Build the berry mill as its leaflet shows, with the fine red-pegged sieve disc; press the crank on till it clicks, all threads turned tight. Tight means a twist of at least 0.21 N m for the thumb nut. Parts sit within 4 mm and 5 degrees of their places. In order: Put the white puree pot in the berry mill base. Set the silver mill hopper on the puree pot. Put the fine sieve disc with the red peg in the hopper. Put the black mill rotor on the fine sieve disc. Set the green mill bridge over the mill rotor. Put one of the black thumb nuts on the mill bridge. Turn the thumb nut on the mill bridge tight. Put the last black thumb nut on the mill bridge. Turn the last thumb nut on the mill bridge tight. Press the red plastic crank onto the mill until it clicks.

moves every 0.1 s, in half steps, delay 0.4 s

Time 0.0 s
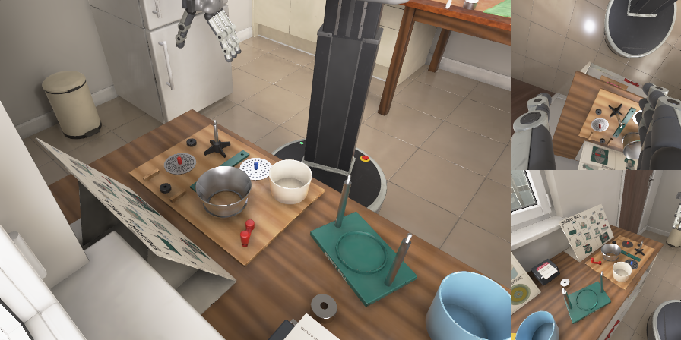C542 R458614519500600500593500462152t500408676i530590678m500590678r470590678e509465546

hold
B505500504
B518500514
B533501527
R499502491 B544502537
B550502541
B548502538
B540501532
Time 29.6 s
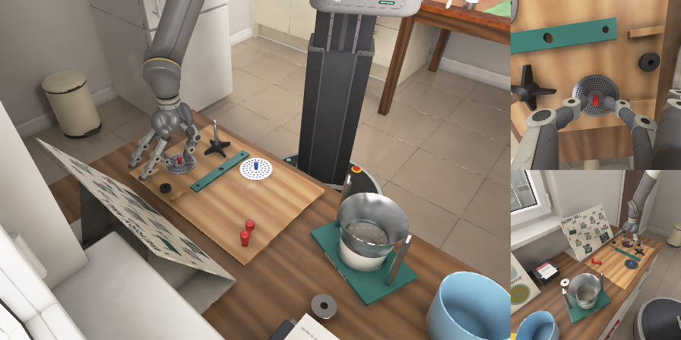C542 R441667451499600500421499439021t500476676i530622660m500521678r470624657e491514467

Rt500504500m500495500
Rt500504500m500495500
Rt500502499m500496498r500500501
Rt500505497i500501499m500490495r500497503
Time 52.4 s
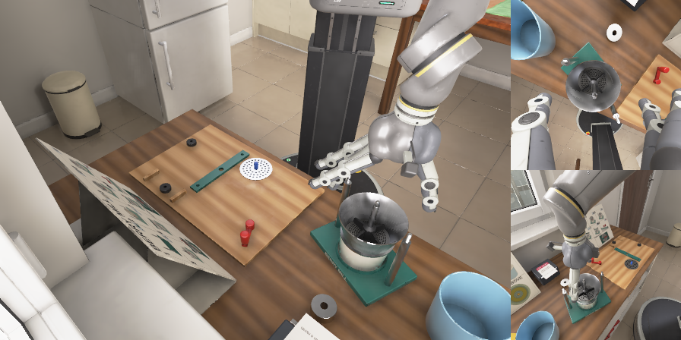C542 R557622373494600501404494526152t500410676i530625657m500587679r470622660e595496446

R429490558501508498500t500506500m500487500
R425508563500510500500t500506500m500488500e473478504
R425518563500512500500t500507500m500488500e472488500
R428526561501512498500t500508500m500488500
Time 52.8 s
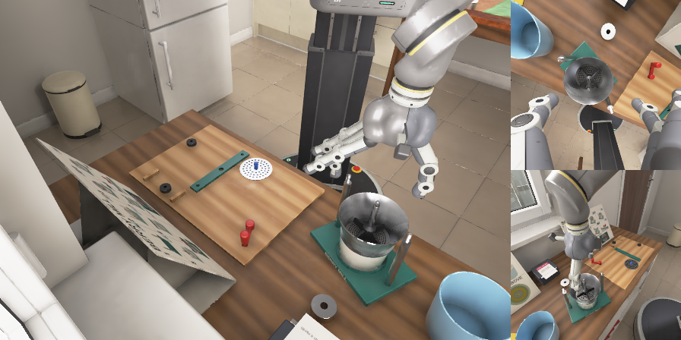C542 R551614377495600501405495530125t500423676i530625657m500572678r470621660e592488449

R425530563501510498500t500509500m500488500
R426534561500510500500t500509499m500488495
R429536560500510500500t500510500m500488490
R431540558500510500500t500510500m500487483
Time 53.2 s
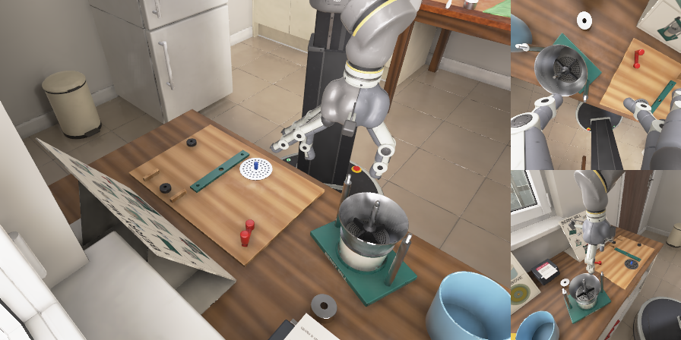C542 R533617393497600501408496539101t500431676i530625657m500555678r470621660e584485450

R429542558500512500500t500510500m500488487
R429542558500512500500t500510500m500489492
R432544557500510500500t500511494m500490498
R434546557498510499500t500512489m500494499
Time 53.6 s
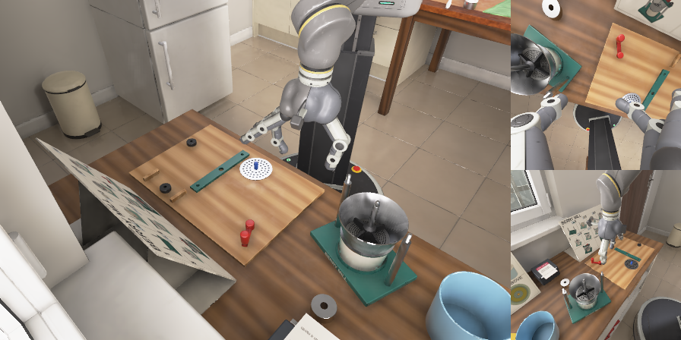C542 R516625406497600501411497546074t500441676i530625657m500539668r470621660e573485447

R434548557498510499500t500512485m500496500
R432548557500512500500t500513486m500498500
R433548553500512500500t500510491
R435552554498510499500t500507496
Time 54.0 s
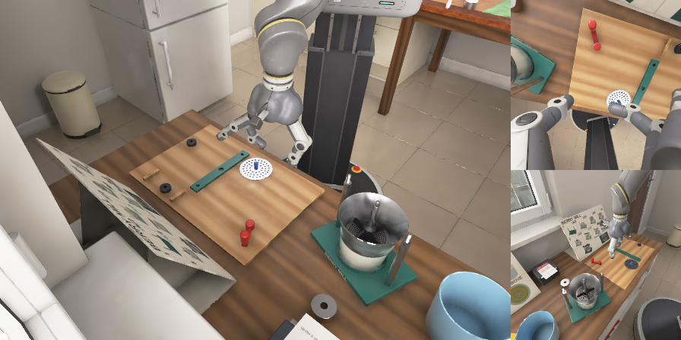C542 R503634417498600501415498552051t500453674i530625657m500527660r470621660e558489444

R437554554498510499500t500505500e425538500
R441552550498510499500t500505501
R449548542500510500500r500505496
R460544536500508500500
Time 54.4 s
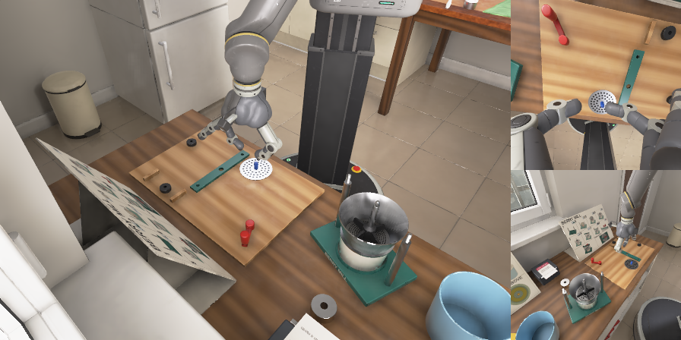C542 R486647431499600501420499560033t500468657i530625657m500525660r470621660e540496443

R470538527500506500500
R481526516r500501499
R491516505497502501500
R499508504
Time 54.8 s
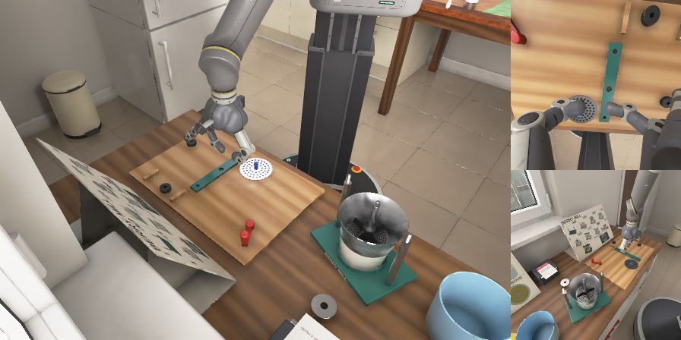C542 R476657440500600501424500565029t500472658i530625657m500525660r470623659e526505444

hold
R500500500
hold
R500502500
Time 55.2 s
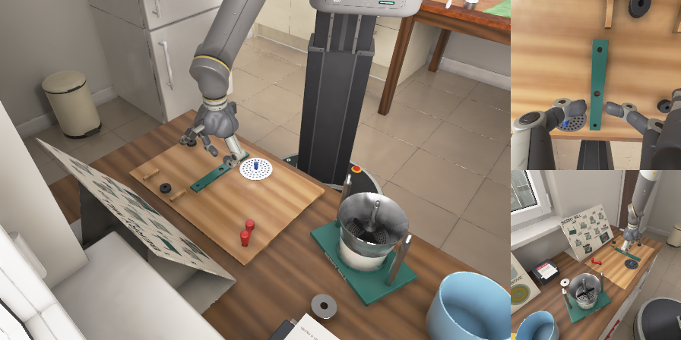C542 R472662443500600500426500567028t500473658i530625657m500525660r470625657e522508445

R498510499
R499520497
R499530497502500501500
R498534499
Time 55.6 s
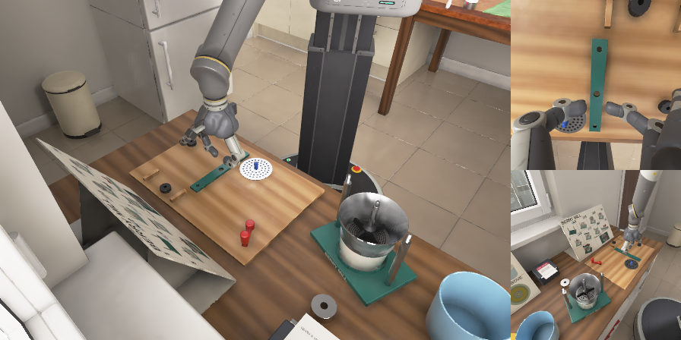C542 R472663443500600500426500567028t500473658i530625657m500525660r470625657e522508445

R500530500
R500524500
R500516500
R500510500
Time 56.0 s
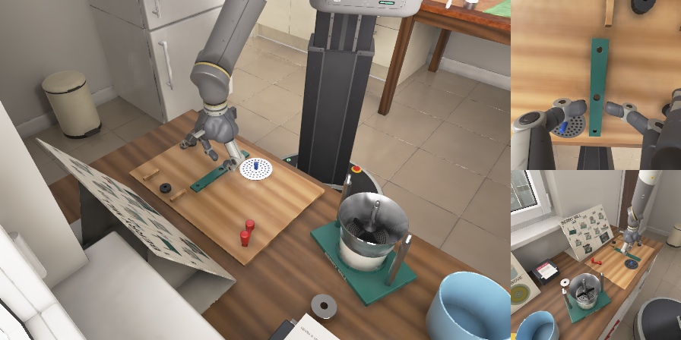C542 R472668443500600501426500567028t500473658i530625657m500525660r470625657e521514443

hold
R500502500
hold
hold
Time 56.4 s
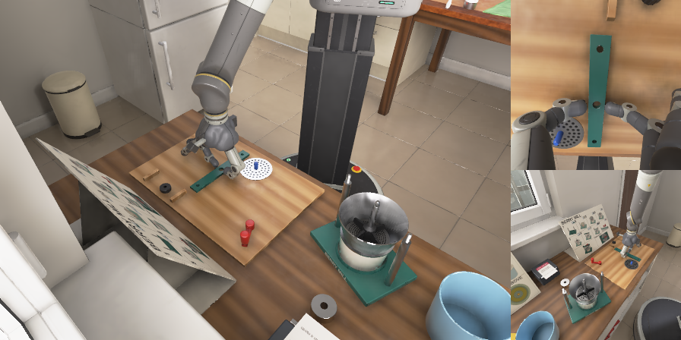C542 R471673443500600501426499567028t500473658i530625657m500525660r470625657e519517443

Rt500504500m500496500
Rt500505500m500495500
Rm500495500
Rt500499499m500499499
Rt500501498i500497502m500495497r500497502
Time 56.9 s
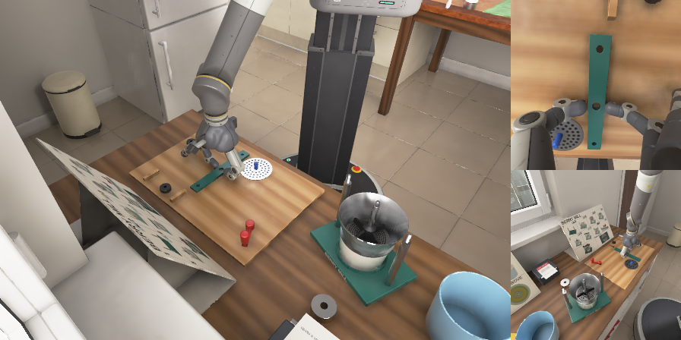C542 R471673443500600501426499567025t500475658i530625657m500523660r470625657e519517443

Ri500494505r500495504
R500498500t500503499i500494505m500495498r500494505
R500494500r500495504
R500488500i500496504r500495504
R500480500t500504499i500496503m500495499r500495503
R502472501t500504498i500495504m500494498r500495503
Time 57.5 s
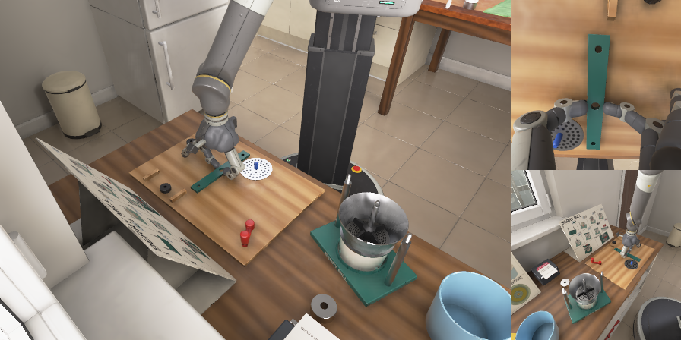C542 R471673443500600501426499567021t500476657i530621660m500520659r470621659e519517443

R500466500t500505498i500498501m500493498r500496503
R500466500t500506497i500497502m500492496r500497503
R500472500i500496502m500491496r500497503
R500478500t500507497i500495503m500490495r500495503
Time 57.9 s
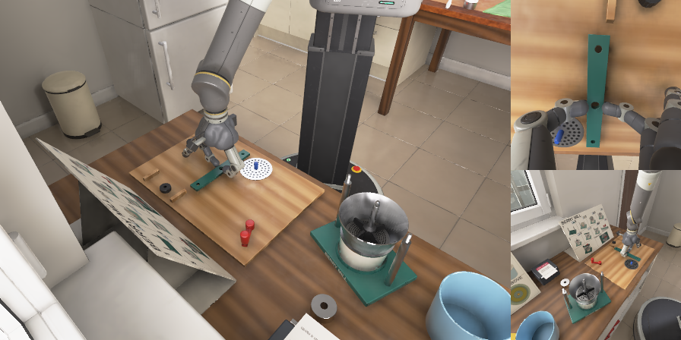C542 R472669443500600500426499567020t500477658i530615665m500520660r470614665e520513444

R500486500i500495503m500489495
Rt500508496i500495503m500488494r500496502
Ri500495503m500487494r500497502
Rt500509496i500496503r500496502
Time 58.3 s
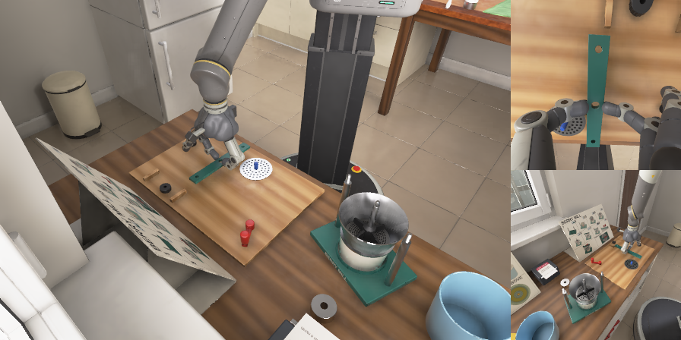C542 R471663443500600500426499567020t500477658i530610668m500520660r470610668e522509444

R500498500t500509495i500496502m500486493r500496503
R501488498500498500500t500510495i500496502m500485492r500496502
R506478496500494500500i500496502m500484492r500496502
R515468489500490500500t500511494i500497502m500483491r500496502
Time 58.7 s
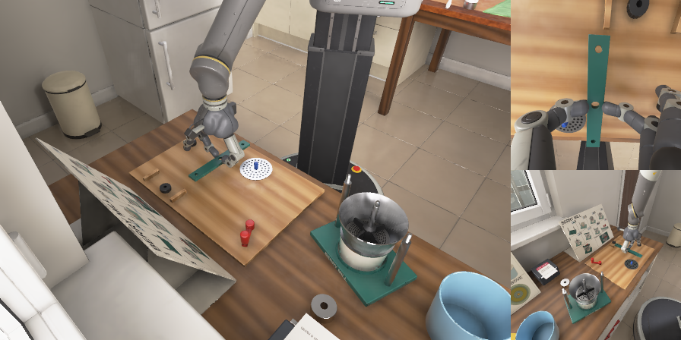C542 R472662443500600500426499567020t500477658i530606670m500520660r470606670e523508444

R523462479500488500500i500496502r500496502
R536458469500484500500t500512493i500496502m500482490r500496502
R548456461500478500500
R558452452500474500500i500497502r500497502
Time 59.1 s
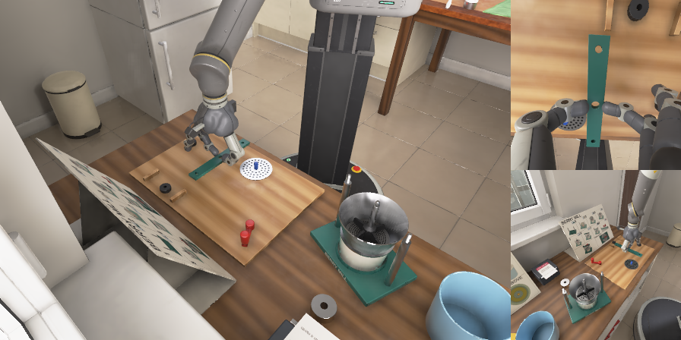C542 R473659443500600501424500564020t500477658i530601673m500520661r470601673e525504445

R567452447503472499500
R571452442503472499500
R574454439501472498500
R572456439500472500500
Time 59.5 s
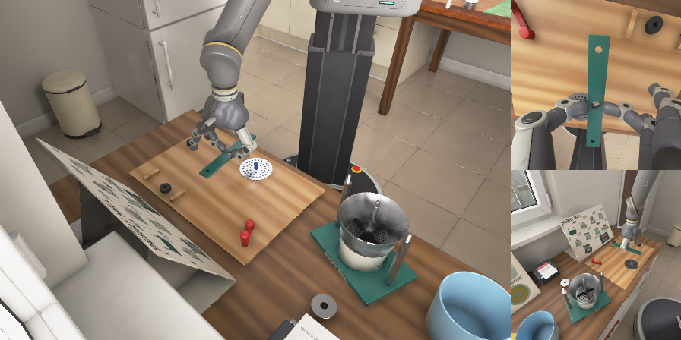C542 R483648433499600500414499550020t500477658i530597675m500520661r470597675e536495445

R571460440500470500500
R574462439501470498500
R577462438501472498500
R575464437500472500500
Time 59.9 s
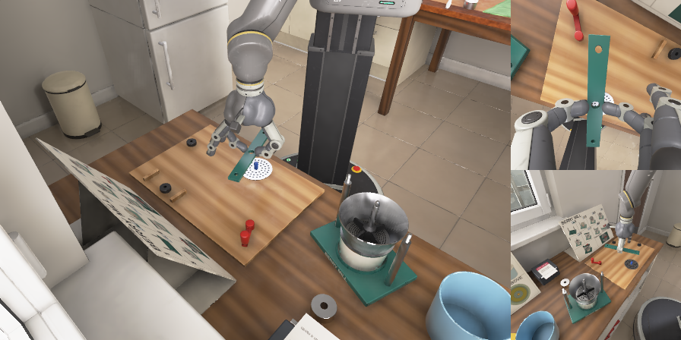C542 R497639422500600501406499533020t500477658i530596676m500520661r470596676e552488445

R575466437500470500500
R577468438501470498500
R576470436503472499500e551502503
R576472436502472501500e549506502
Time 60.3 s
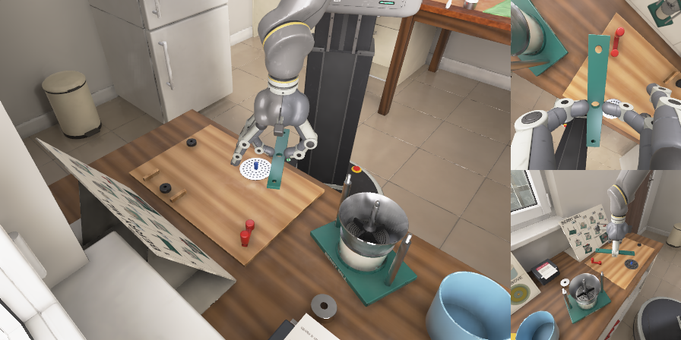C542 R514630408499600501401499511020t500477658i530596676m500520661r470596676e565484447

R577476436500472500500e540506501
R577480438499472497500
R572486439501472498500
R565494446500476500500
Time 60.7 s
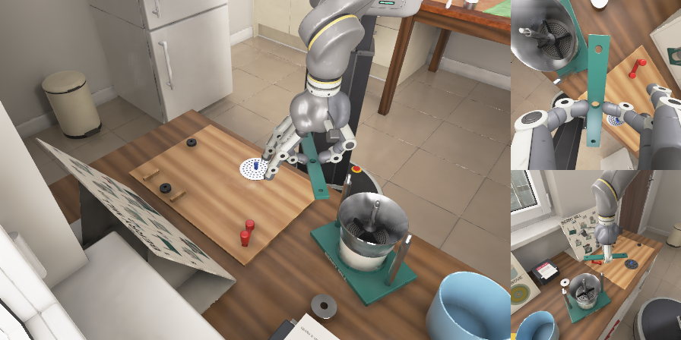C542 R531623394499600502401499488020t500477658i530596676m500520661r470596676e576484448

R557504454500480500500
R544512466500484500500
R529520475498486499500
R517522485498490499500
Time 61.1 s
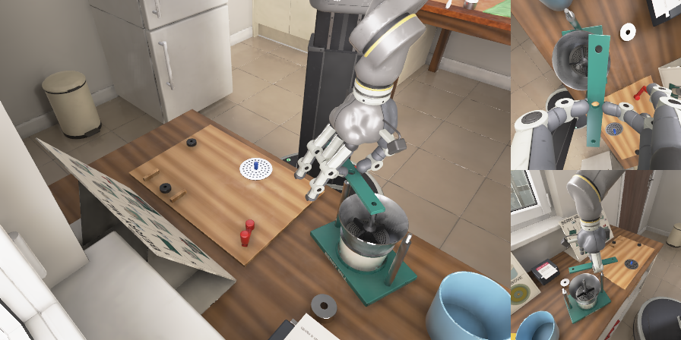C542 R548619380499600502406500467020t500477658i530596676m500520661r470596676e582488447

R507518494500494500500
R501508498
R500502500498500499500
hold
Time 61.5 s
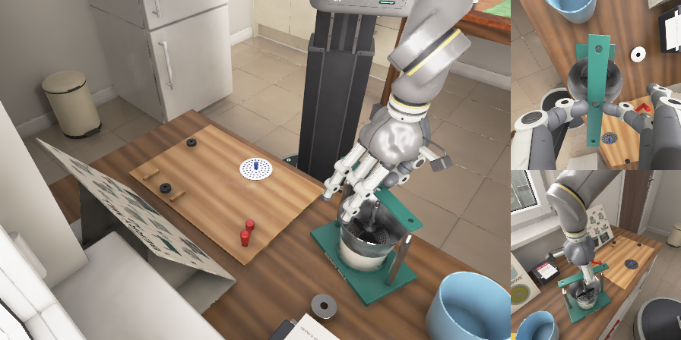C542 R557624373499600502411500455020t500477658i530596676m500520661r470596676e585493444

hold
hold
R497502501
R495506502
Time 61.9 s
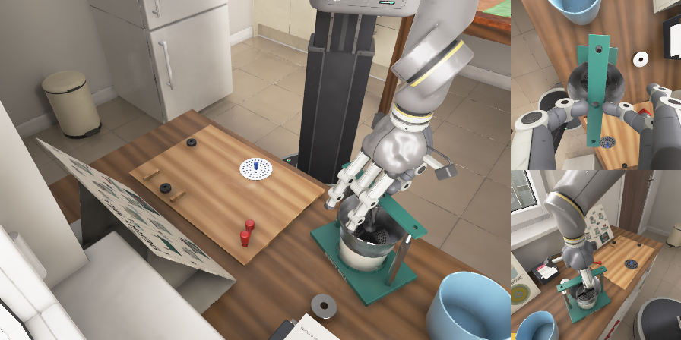C542 R557625373499600502411500454020t500477658i530596676m500520661r470596676e584493444

R496508500
R498510499
R500510500
R500508500
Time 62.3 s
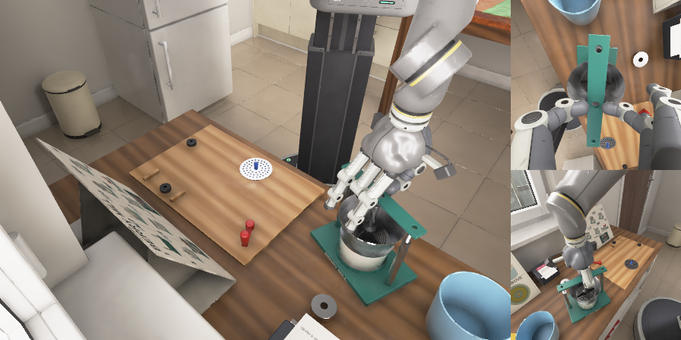C542 R557626373499600501411499454020t500477658i530596676m500520661r470596676e584494444

R500508500
R500510500
R500510500
R500510500
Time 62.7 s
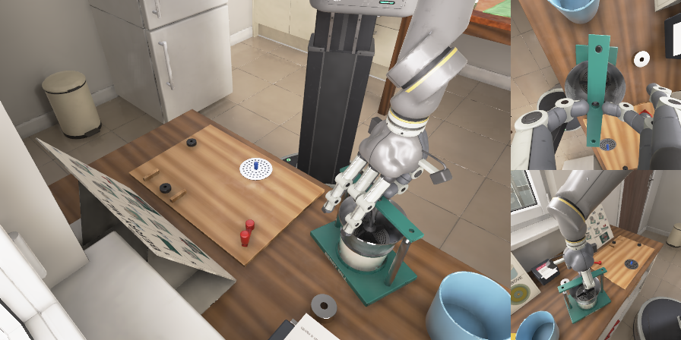C542 R556628373499600501411500454020t500477658i530596676m500520661r470596676e584495443

R499510502
R499508502
R500508500
R500508500
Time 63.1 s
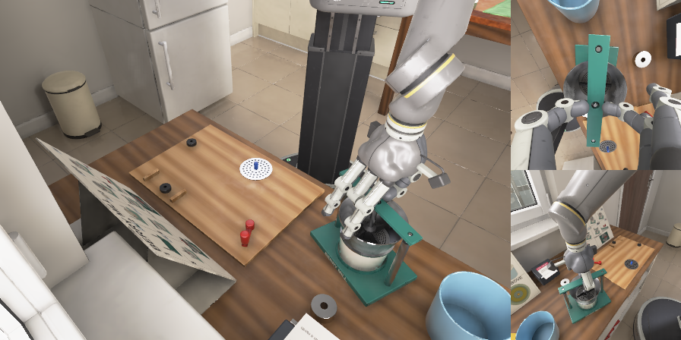C542 R557631373499600501411499454020t500477658i530596676m500520661r470596676e584497442

R500508500
R500508500
hold
hold
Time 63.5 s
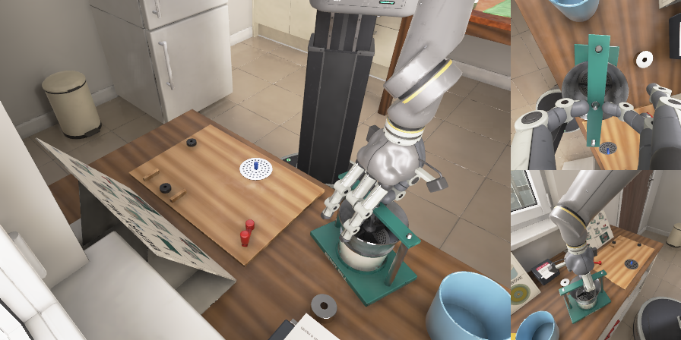C542 R556633373499600501411500454020t500477658i530596676m500520661r470596676e584498441

Rt500509495i500499500m500486493r500499500
R499498502t500503499i500499500m500495498
Rt500499500i500501500m500501500r500501500
Rt500498500i500501500m500502500r500501500
Rt500496500m500504500
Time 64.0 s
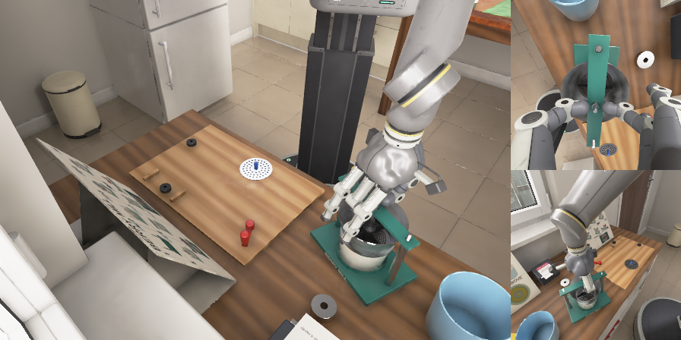C542 R556634373499600501411499454020t500477658i530595676m500520661r470595676e583499441

Rt500492500i500508496m500508500r500508496
Rt500492500i500516491m500509500r500516491
Ri500517490r500517490
Rt500501500i500514490m500500499r500514490
R500490500t500498500i500511491m500502500r500512491
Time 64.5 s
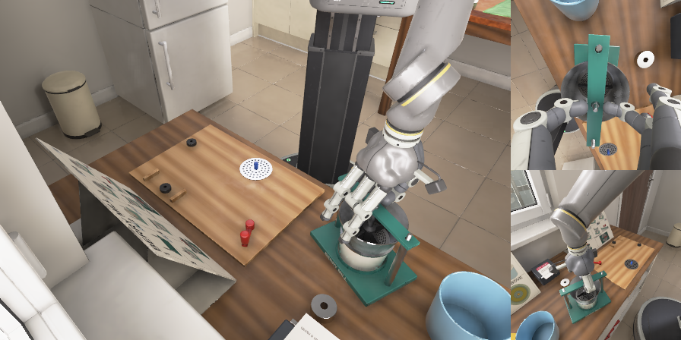C542 R556633373499600501411499454027t500473659i530597676m500524661r470597676e583498441

R500474500i500511491m500501500r500511491
R493460506500498500500m500502500r500508493
R483452515500496500500t500499500i500505496
R462462534500494500500i500502498
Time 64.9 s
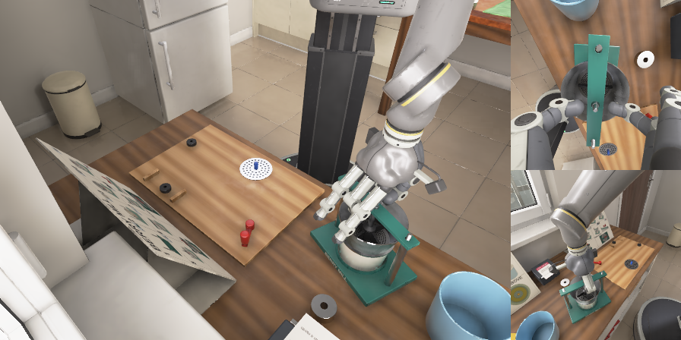C542 R556633373499600501411499454036t500469658i530616664m500529660r470616664e584498441

R439480555500492500500
R427496568503492499500i500501499r500501499
R425504569503490499500
R426510567500490500500
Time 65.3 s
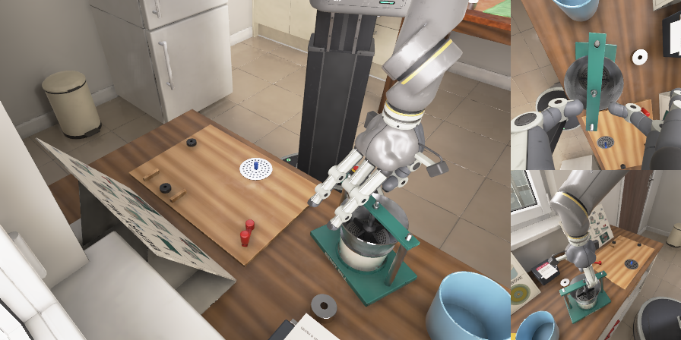C542 R552624377498600501413499452040t500468658i530624658m500531660r470624657e581490445

R427514568500492500500e455482510
R427516568500492500500
R426518567500490500500
R426520567500490500500
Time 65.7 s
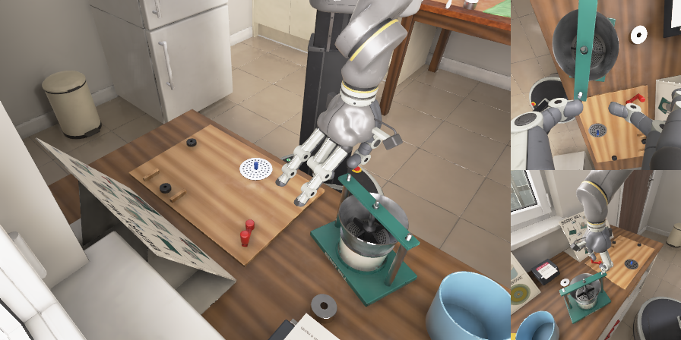C542 R534625394499600501417499444040t500467658i530625657m500531660r470625657e571482449

R427522568500492500500
R428522566502492501500
R428522566502490501500
R428524566500490500500
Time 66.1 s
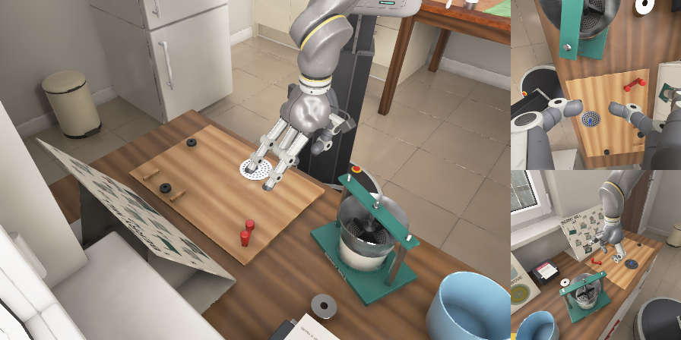C542 R519628407499600500421499439040t500467658i530625657m500531660r470625657e558479451

R427526568500492500500
R428526566500492500500
R428528566500490500500
R428528566500490500500
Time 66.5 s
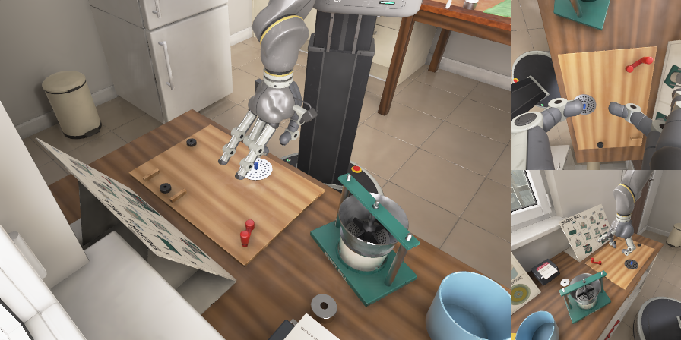C542 R503633422499600501425499433040t500467658i530625657m500531660r470625657e542479454

R429528564500490500500
R429528564500492500500
R431530565498492499500
R430532567498490499500
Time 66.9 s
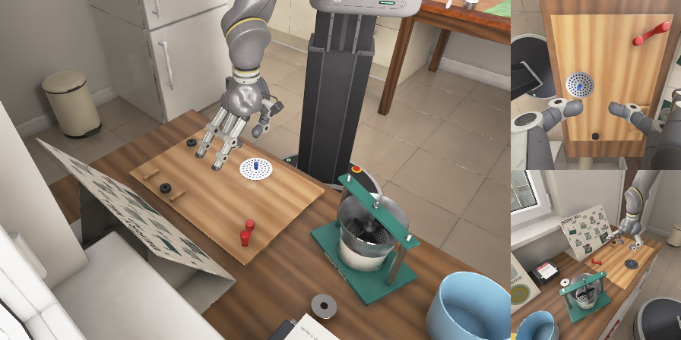C542 R487640436499600501431500428040t500467658i530625657m500531660r470625657e525482459

R428532566500490500500
R430532562500492500500
R431534563500492500500
R437536561500492500500
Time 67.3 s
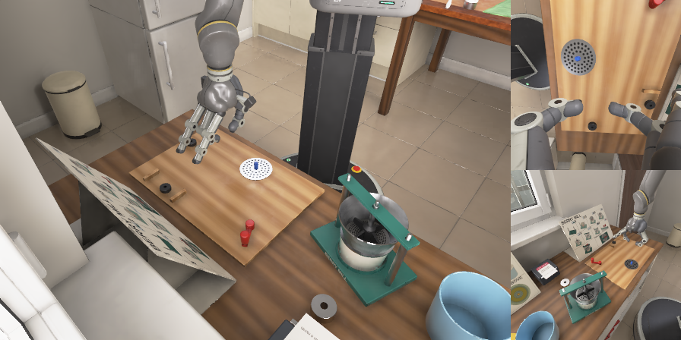C542 R471647451500600500436500423040t500467658i530625657m500531660r470625657e507487467

R441536556500492500500
R449532546499492502500
R462528536499494502500
R476524523
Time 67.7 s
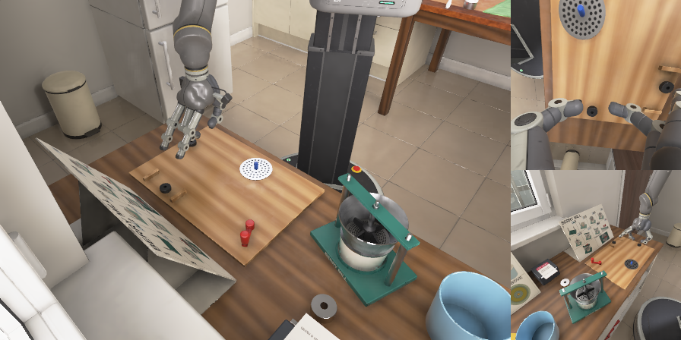C542 R456655465500600500442500419040t500467658i530625657m500531660r470625657e493495477

R487518512500498500500e490518503
R494510504
hold
hold
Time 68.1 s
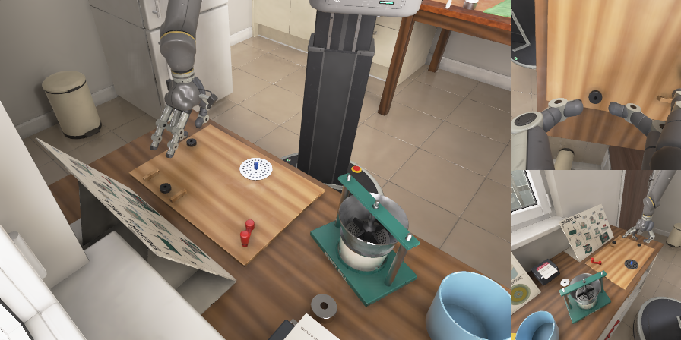C542 R447662473500600500446500416040t500467658i530625657m500531660r470625657e485501483

R502510501
R500522500499500502500
R500530500
R498532499
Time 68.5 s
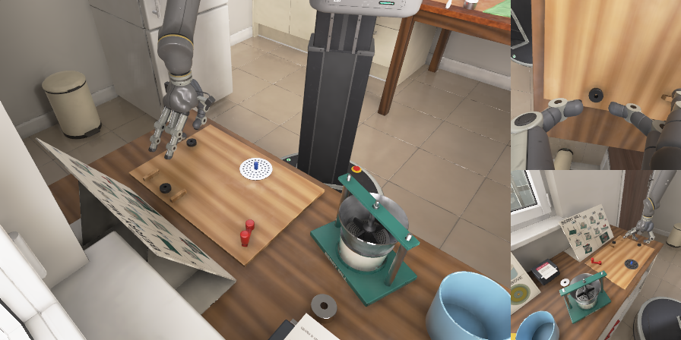C542 R446663474500600500446500416040t500467658i530625657m500531660r470625657e485503483

R500532500
R500526500
R500516500
R500508500
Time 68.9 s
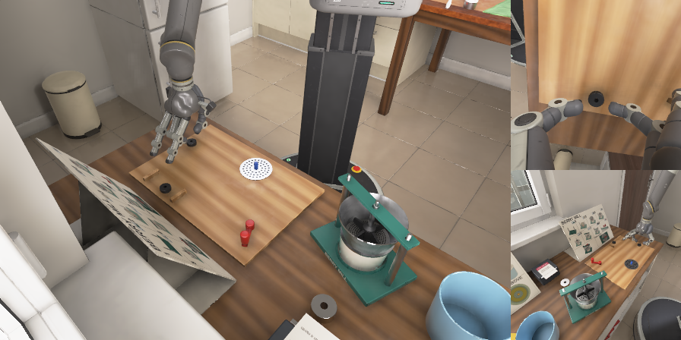C542 R446670474500600500446500416040t500467658i530625657m500531660r470625657e483508483

hold
hold
hold
Rt500506500m500495500
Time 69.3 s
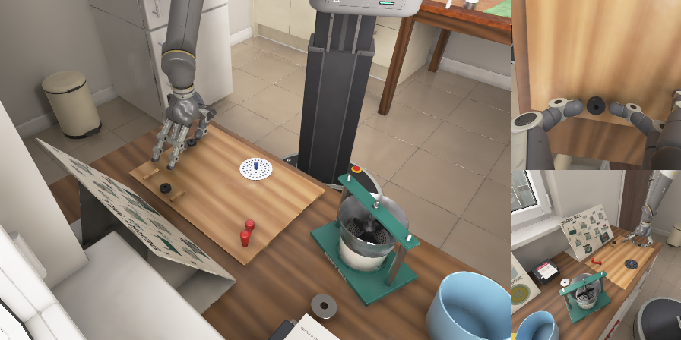C542 R446673474500600500446500416040t500467658i530625657m500531660r470625657e482512482

hold
Rm500495500
Rt500503500m500495500
Rt500502500m500495500
Rt500502500m500495500
Rt500499499m500498499r500500501
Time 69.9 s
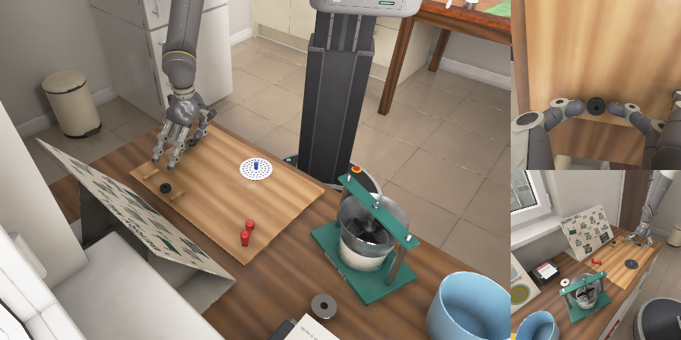C542 R446673474499600500446499416032t500472658i530625657m500527660r470625657e482512483

Rt500502498i500495504m500494497r500497503
Rt500505497i500493506m500490495r500493506
Rt500506497i500493506m500490495r500493506
R500496500t500508497i500492506m500489495r500492506
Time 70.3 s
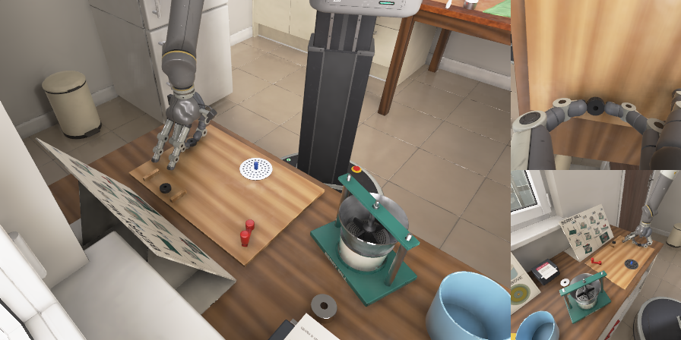C542 R446673474499600500446499416027t500473658i530625657m500523661r470625656e482511483

R500488500i500492506r500492506
R503478497500498500500i500492506r500492506
R511468489i500492505m500489496r500492505
R525460480500496500500i500492505r500492505
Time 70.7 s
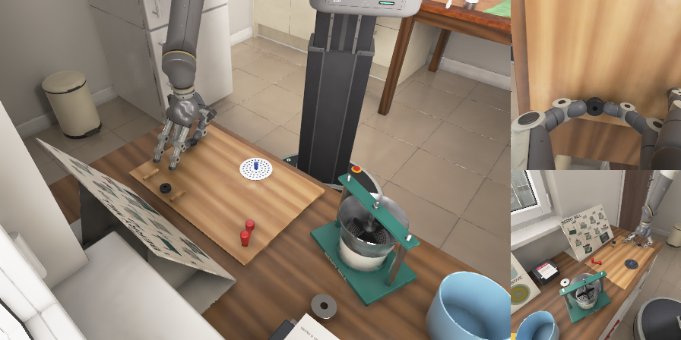C542 R446673474499600500446499416025t500473657i530618662m500521659r470619662e482511483

R538458470500494500500i500492505r500492505
R551456458500494500500i500492505r500492505
R563456450501494498500i500492504r500492505
R570456444501492498500
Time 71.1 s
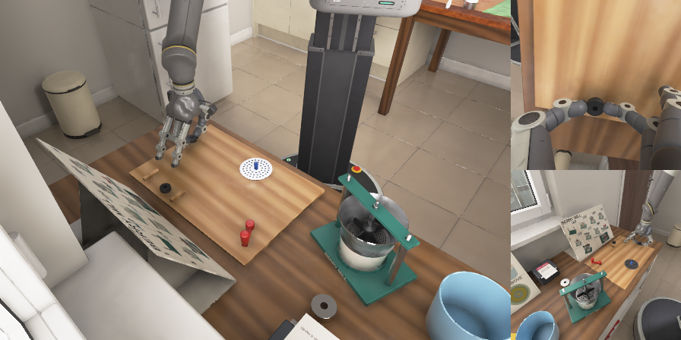C542 R448667472499600500447499415024t500474657i530608669m500522660r470609669e485505481

R570458444500492500500
R570462444500492500500i500497501m500489495r500499500
R571464442501492498500
R571464442501492498500
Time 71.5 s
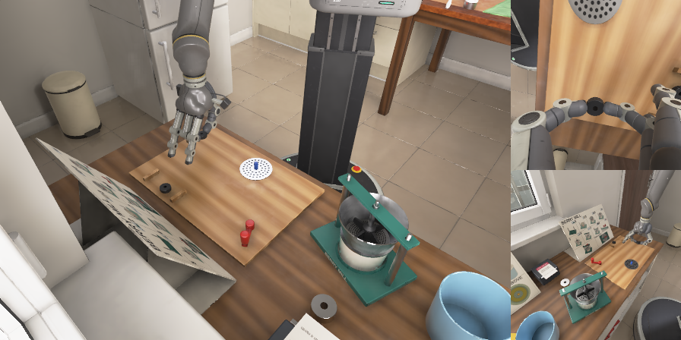C542 R460657462500600499452499412024t500474657i530599675m500522660r470600675e495494475

R571464442501492498500r500498500
R573466441501492498500
R573468441500492500500
R573468441500492500500
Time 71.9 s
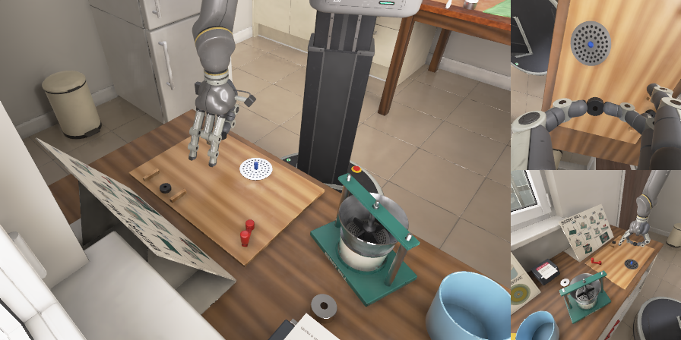C542 R476649450499600499457499410024t500474657i530595676m500522660r470598675e509486467

R573468441501492498500
R573470441500492500500e574482476
R573472441500492500500e575486479
R573472441500492500500
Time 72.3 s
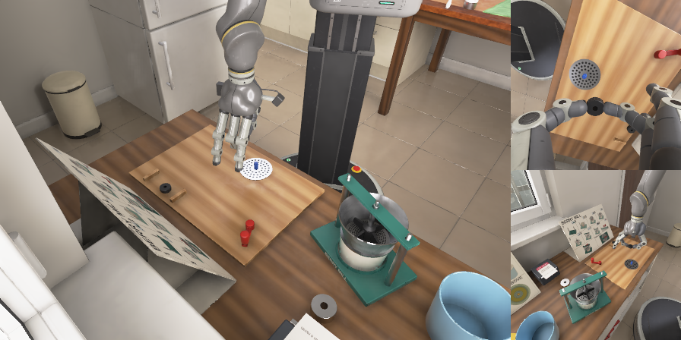C542 R492641437499600499463499407024t500474657i530595676m500522660r470595676e524480461

R571472440500492500500
R571472440501492498500
R574474439501492498500
R574476439500492500500
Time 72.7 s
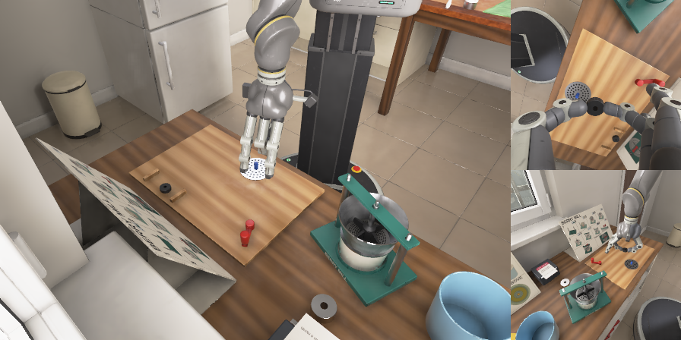C542 R509634423500600500469499405024t500474657i530595676m500522660r470595676e541477457

R573478441500492500500
R571482442500492500500
R564486448500494500500
R555490455500494500500
